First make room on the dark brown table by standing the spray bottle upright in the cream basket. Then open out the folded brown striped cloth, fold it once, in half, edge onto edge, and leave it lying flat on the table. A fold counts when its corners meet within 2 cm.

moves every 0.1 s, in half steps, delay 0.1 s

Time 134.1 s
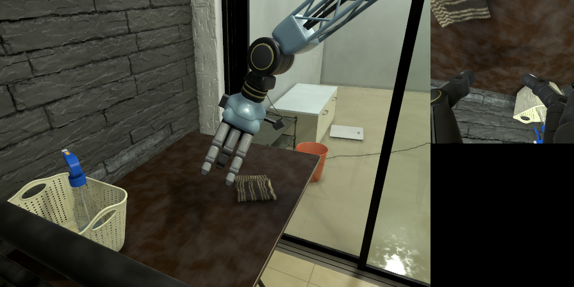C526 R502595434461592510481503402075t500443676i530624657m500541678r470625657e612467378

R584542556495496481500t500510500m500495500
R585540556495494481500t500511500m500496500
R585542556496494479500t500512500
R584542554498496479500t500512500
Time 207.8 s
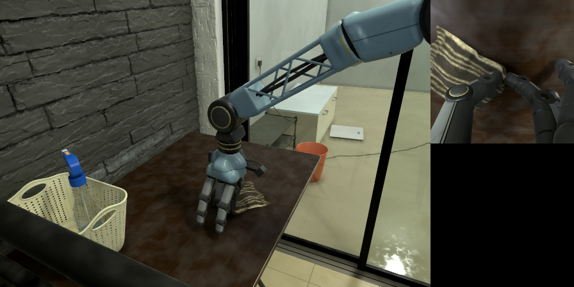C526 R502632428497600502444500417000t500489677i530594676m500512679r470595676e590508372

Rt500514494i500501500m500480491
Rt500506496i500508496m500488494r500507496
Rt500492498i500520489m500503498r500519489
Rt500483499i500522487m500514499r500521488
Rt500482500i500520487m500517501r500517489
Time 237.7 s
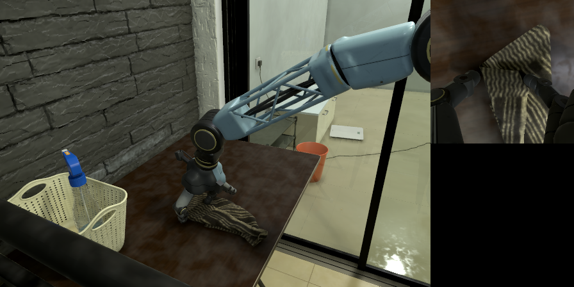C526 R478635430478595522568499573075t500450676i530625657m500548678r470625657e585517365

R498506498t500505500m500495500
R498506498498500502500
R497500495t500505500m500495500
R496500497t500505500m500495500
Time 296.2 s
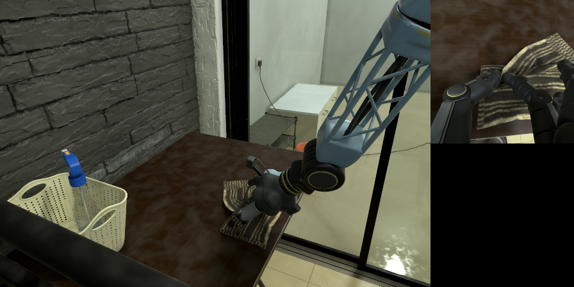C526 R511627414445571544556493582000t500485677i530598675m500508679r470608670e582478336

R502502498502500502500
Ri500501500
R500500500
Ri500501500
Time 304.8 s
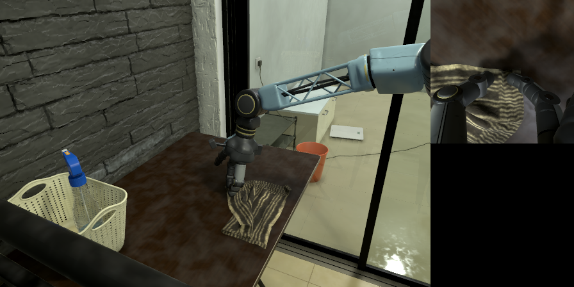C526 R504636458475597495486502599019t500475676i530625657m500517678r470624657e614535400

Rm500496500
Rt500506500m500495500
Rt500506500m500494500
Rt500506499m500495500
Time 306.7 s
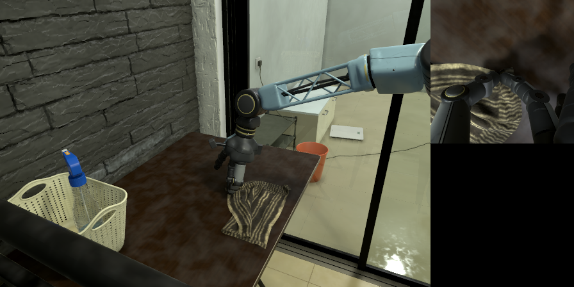C526 R504636458475597495486502599000t500484676i530612668m500505679r470611668e614535400

R502504502i500495503r500495503
R504492503502504502500i500496502r500496502
R503480505501506504500i500500499r500500499
R505470505501506504500t500512495i500498501m500482491r500498501
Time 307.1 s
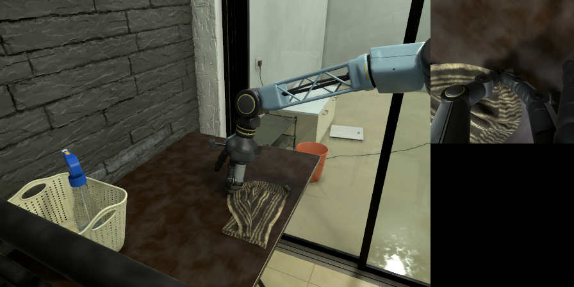C526 R504636458474597495487501599000t500484676i530604673m500505679r470604673e615534401

R506470503501504504500t500509497i500495502m500487494r500495502e527468521
R504474501501504504500t500508497m500489495
R504482501
R502490500500502500500i500498501r500498501
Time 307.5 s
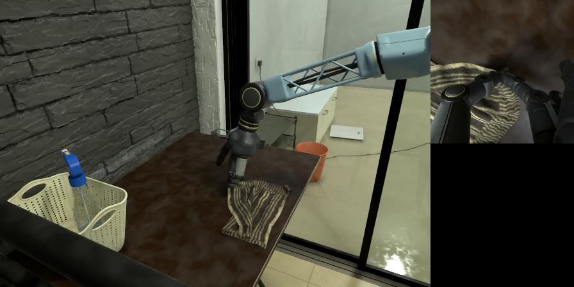C526 R505630459471596497491500600000t500484676i530599674m500505679r470599674e620527406

hold
hold
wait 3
Ri500501500r500501500
hold
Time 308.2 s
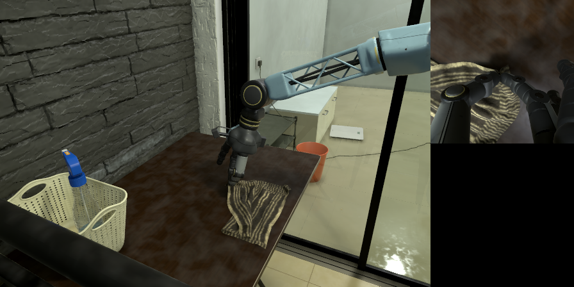C526 R505629459471596498491500600000t500484676i530598675m500505679r470598675e621525406

hold
R500500500
Ri500500499r500500499
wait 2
R506496499502506502500
R516492499501510506500
R525486498501514508500
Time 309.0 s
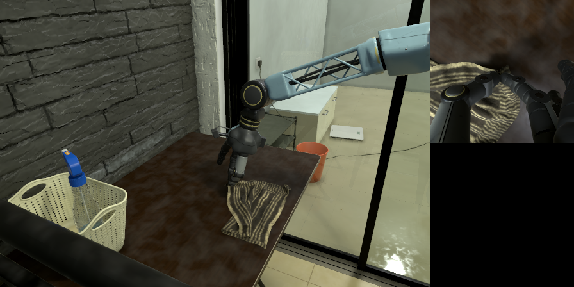C526 R506629459471596498493500600000t500484676i530598674m500506679r470598674e621524406

R529486499501516508500i500499501m500488494r500499501
R527486495501518508500m500489495
R527486495501518508500
R529486497502516511500
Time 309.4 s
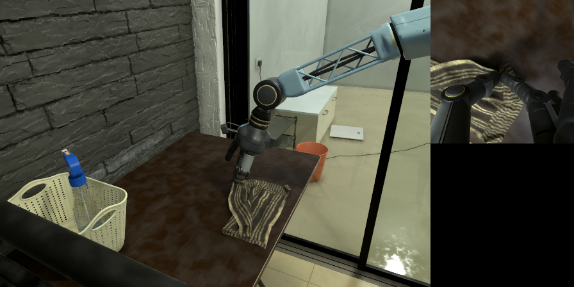C526 R511626459465594503504499600000t500484676i530598675m500506679r470598675e630513411

R527490497502516511500e537452511
R529494497502516511500e531456508
R527498495502516511500e522456502
R527502495504514511500e515452495
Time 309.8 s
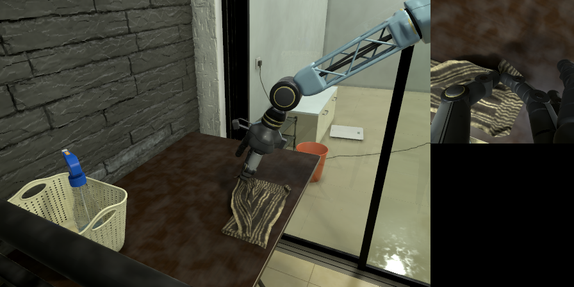C526 R516624458459591509517498599000t500484676i530597675m500506679r470597675e637503413

R526504492506514511500e504452489
R524506492506514511500e491450480
R524506492506512511500m500488494
R523506494506512511500m500489495
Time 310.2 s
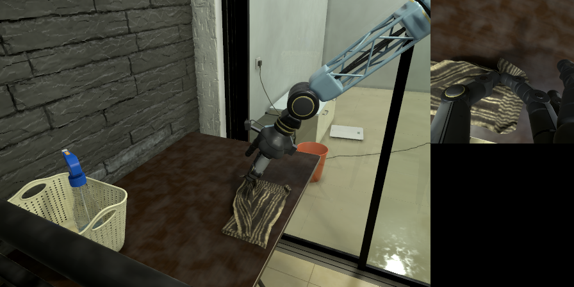C526 R522625457453587517527496596000t500484676i530597675m500506679r470597675e638493411

R524508492506514513500
R524508492506514513500m500488494
R526506492508514512500t500509496i500499500m500486493r500499500
R525504494508514512500t500511496i500498501m500484492r500498501
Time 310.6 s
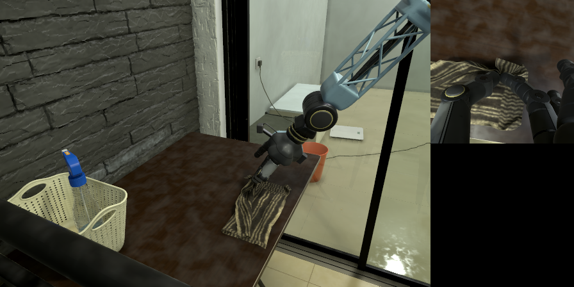C526 R527626456447581525537495593000t500484676i530597675m500505679r470597675e629482401

R521502496508514512500t500512496m500483492
R519504497506512509500t500513495m500481490
R514504499505508505500t500514494m500479489
Rt500512495i500499500m500482491r500499500
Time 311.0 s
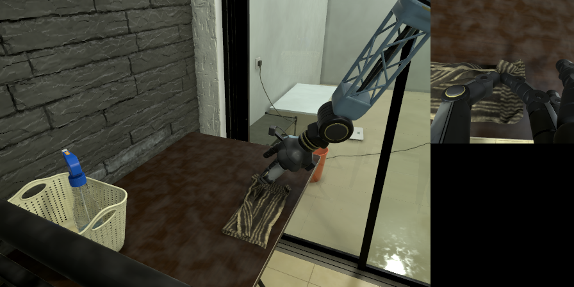C526 R531627455443575534546494589000t500485676i530596676m500505679r470596676e614477387

R502502498500502500500t500508497m500487494
R502502500500502500500t500507497m500489495
R500500500i500502499r500502499
hold
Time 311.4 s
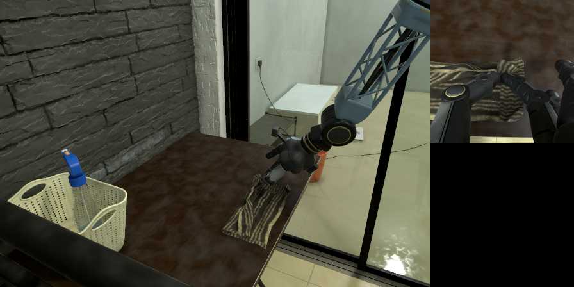C526 R532627455443574536548494588000t500484676i530594676m500506679r470594676e612477385

Ri500502499r500502499
Ri500502499r500502499
hold
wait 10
R507504495502502502500
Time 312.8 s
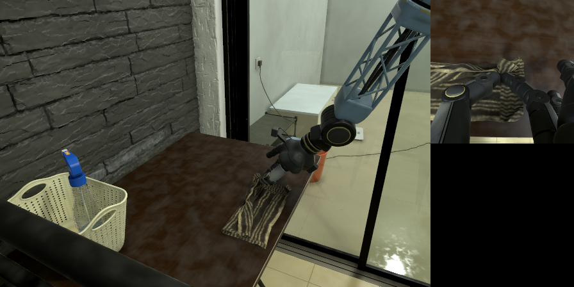C526 R532627455443574536548494588000t500484676i530597675m500506679r470597675e611477385

R514506492504504503500e472502473
R516508491505506505500t500508497m500488494
R518508493505508505500t500507497m500489495
R522510492505508505500t500508497m500488494
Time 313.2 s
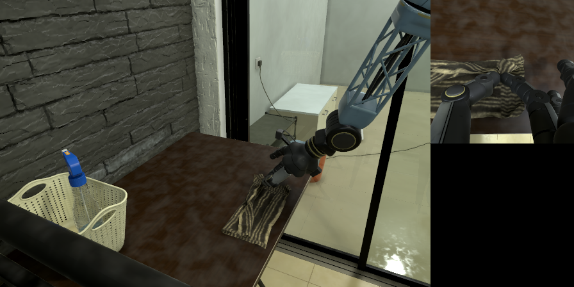C526 R535628454443572540551493586000t500484676i530597675m500506679r470597675e607478381

R520508491505508505500t500507497m500489495
R516508493505508505500t500508497m500488494
R513506494t500507497m500488495
R509502497502504502500
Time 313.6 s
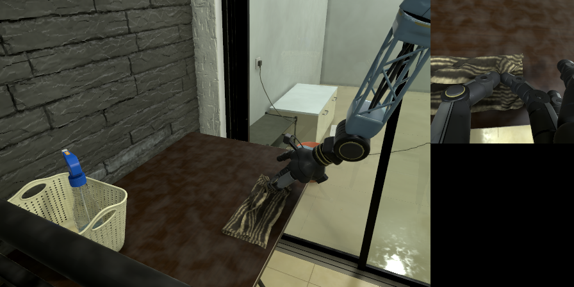C526 R539630452443568545555492583000t500484676i530597675m500506679r470597675e603479376

hold
hold
hold
R500500500
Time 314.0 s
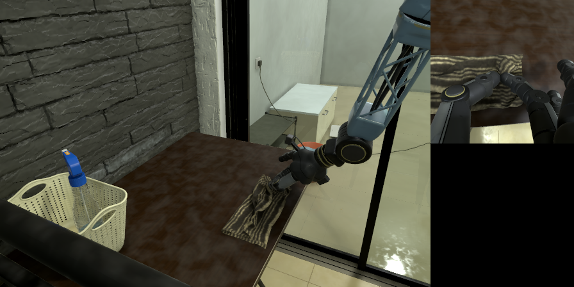C526 R539630452443568546556492582000t500484676i530597675m500506679r470597675e602479375

hold
hold
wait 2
R502500498504500503500
R502502498505500507500
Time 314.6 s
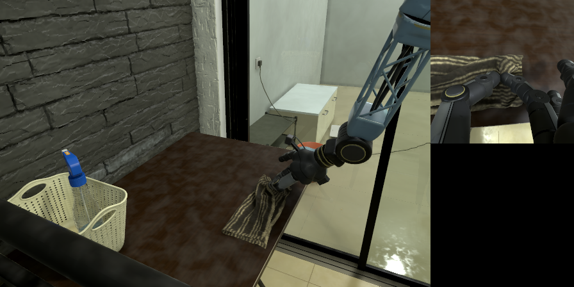C526 R539630452442567546556492582000t500484676i530597675m500506679r470597675e602479375

R502502498506500511500t500508497m500488494
R504502501506500511500m500489495e489518496
R504502499508500512500
R503502496508500512500
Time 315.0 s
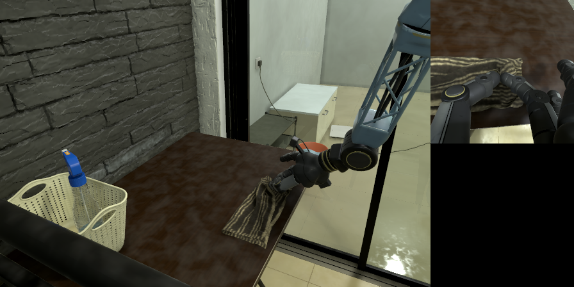C526 R540630452438561549557492582000t500484676i530597675m500506679r470597675e600482374

R505502497506502511500
R504500499506502511500
R503502496508500512500
R503502496508500512500
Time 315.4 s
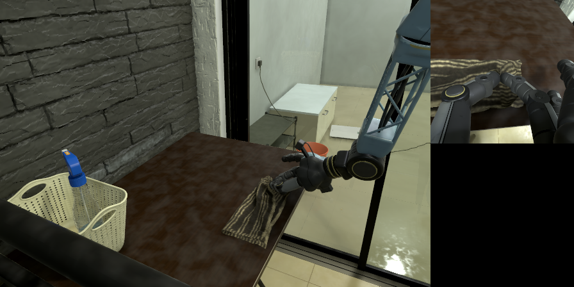C526 R540630452434554552558493581000t500484676i530597675m500506679r470597675e598485374

R504502499506500511500m500488494
R502500498504502509500m500489495
hold
R500500498502500502500
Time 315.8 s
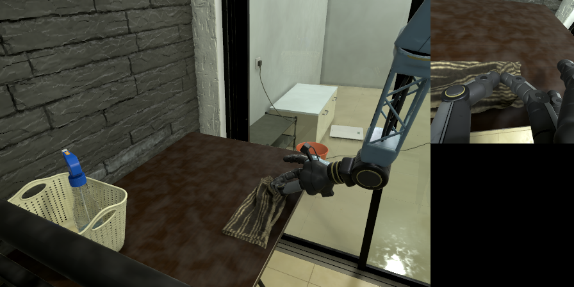C526 R541631451431547555559493580000t500484676i530597675m500506679r470597675e597489375

hold
hold
hold
hold
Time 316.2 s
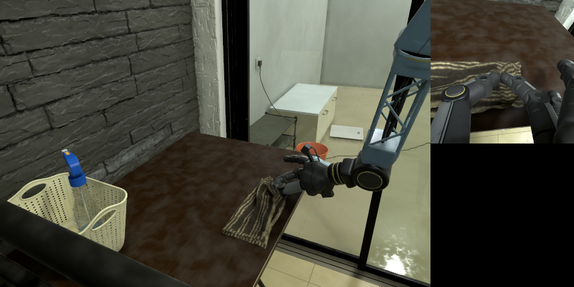C526 R541631451430546555559493580000t500484676i530597675m500506679r470597675e597490375

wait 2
R507502497
R513504494
R515504495
R511504494
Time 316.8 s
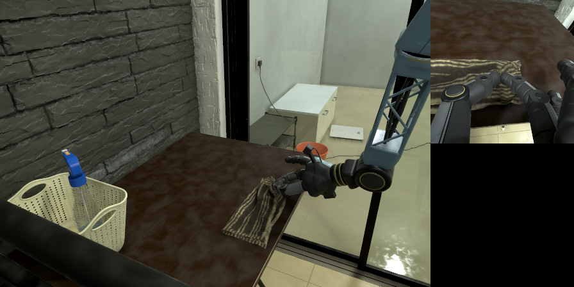C526 R543631450430546555559493580000t500484676i530597675m500506679r470597675e597490375

R507502497
hold
hold
hold
hold
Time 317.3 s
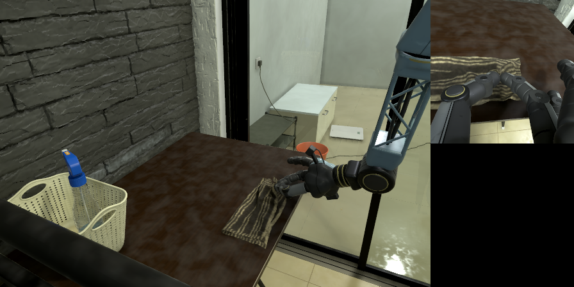C526 R544632450430546555559493580000t500484676i530597675m500506679r470597675e597490376

hold
Rt500505498i500503499m500492496r500503499
Rt500497499i500512493m500504498r500512493
Rt500488500i500520488m500518499r500520488
Rt500485500m500522500r500517489
Ri500514490m500518500r500514490
Ri500510492r500510492
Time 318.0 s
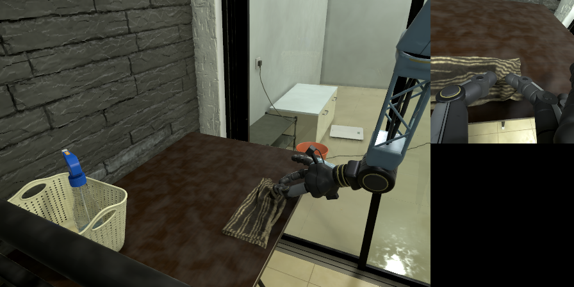C526 R544632450430546555559493580020t500476676i530615665m500519678r470615665e597490376

hold
Ri500503497
hold
hold
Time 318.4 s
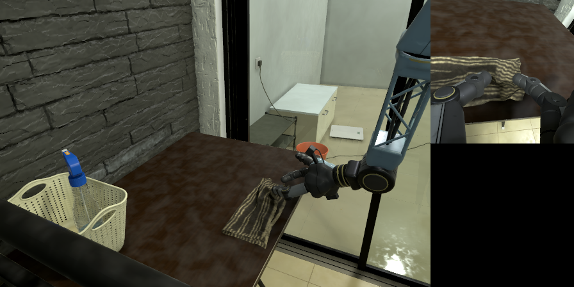C526 R544632450430546555559493580036t500469676i530625657m500528678r470624657e597490376

hold
hold
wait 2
R502498498
R512496492
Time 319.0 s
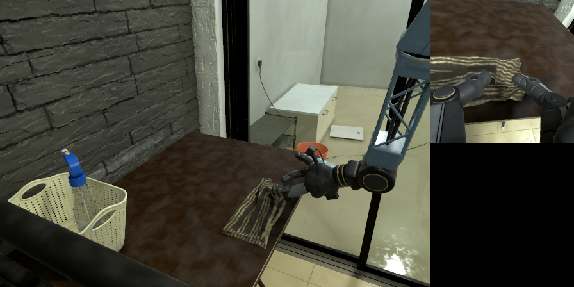C526 R544632450430546555559493580036t500469676i530625657m500528678r470625657e598490376

R523494484e499490494
R532494479e501488494
R532492477e503486496
R532488477496498497500e507476495
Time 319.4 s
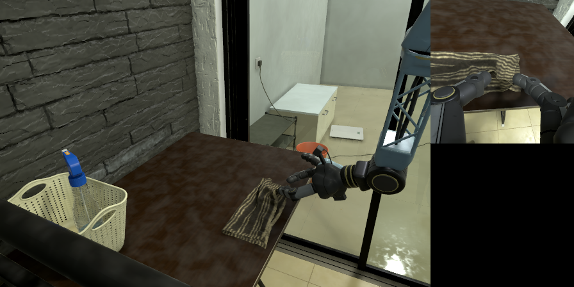C526 R549630447430546555559493580036t500469676i530625657m500528678r470625657e598488375

R531482477495498493500e511464494
R522476478492496488500e516448489
R516472478486496485500
R514470478485496483500
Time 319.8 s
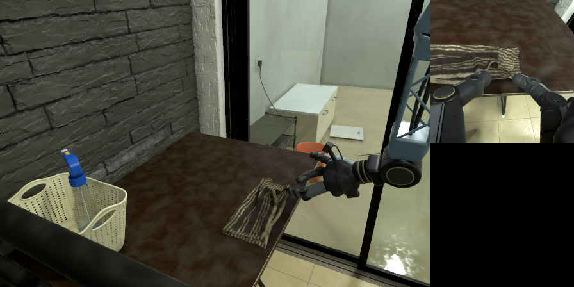C526 R554627442432553551557494582036t500469676i530625657m500528678r470625657e600481373

R514468480487494483500
R512468480487494481500
R511470484487496483500
R509476485488496486500
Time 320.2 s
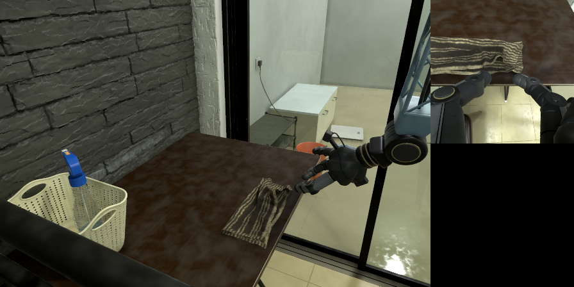C526 R557620437438565544554495584036t500469676i530625657m500528678r470625657e606468371

R506484489492496490500
R503492494
R500496498498500498500
hold
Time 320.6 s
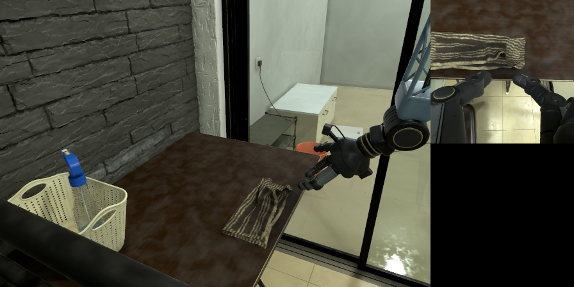C526 R559618435441570539552496585036t500469676i530625657m500528678r470625657e610460370

hold
R490500500497500495500t500499500m500502500
R479498502494498491500t500495500m500505500
R464494506491498484500t500492500m500509500
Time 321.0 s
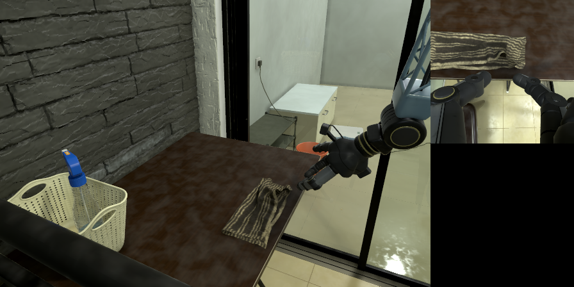C526 R557618435442572538552496585037t500469676i530625657m500529678r470625657e611460370

R454490508487498479500t500489500m500511500
R448488507484498477500t500488500m500511500
R450490507484498475500t500488500m500511500
R454490510486498477500t500488499m500511500
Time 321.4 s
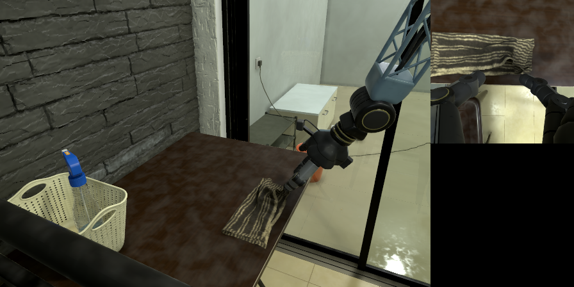C526 R548616436453583530550497586061t500457676i530625657m500541678r470625657e616457373

R456490508489498480500t500488499m500512500
R460490509489500482500t500488500m500512500
R454490508487498479500t500488500m500512500
R445494511484498475500t500488500m500511500
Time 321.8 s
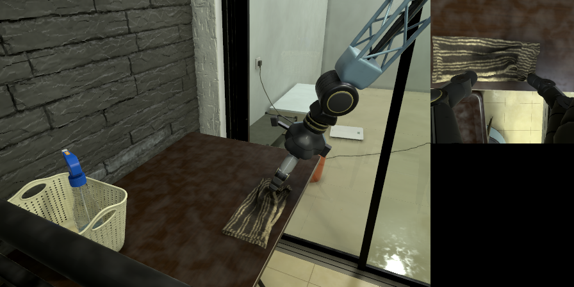C526 R539614438466591523549496587089t500443676i530625657m500556678r470625657e627461387

R439502511482498474500t500487500m500511500
R435516509482500474500t500487500m500511500
R439528509484500477500t500488500m500511500
R441540510488498477500t500488500m500511500
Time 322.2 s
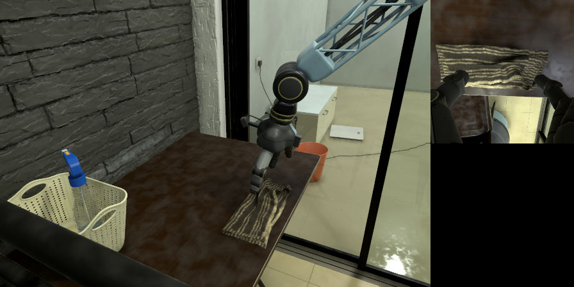C526 R527616440484598511548498588118t500429676i530625657m500570678r470625657e626476396

R446544509489498482500t500490500m500510500
R450544507491500484500t500491500
R462536507494500487500
R473528505496500491500t500498500
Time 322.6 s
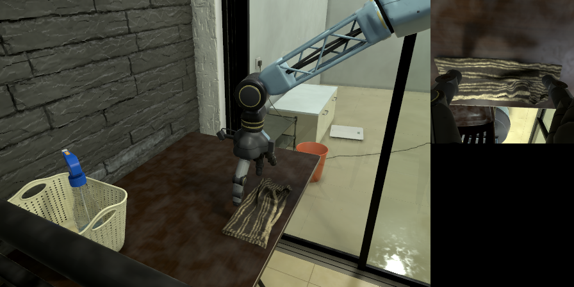C526 R516625441497600502547500588141t500417676i530625657m500581678r470625657e613500396

R483516503
hold
hold
R500498500500500500500
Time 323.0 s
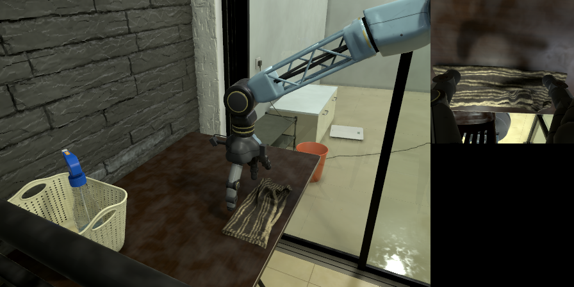C526 R513628442500600500547500588142t500416676i530625657m500582678r470625657e607510393

hold
R500500500
R502506498
R507516497
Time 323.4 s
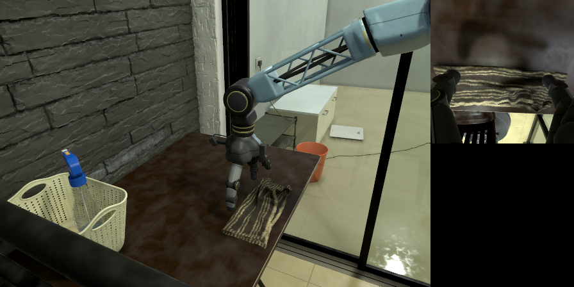C526 R513627442500600500547500588142t500416676i530625657m500582678r470625657e607510393

R509528496
R509532496
R511530496e505510507
R511524494e507504507
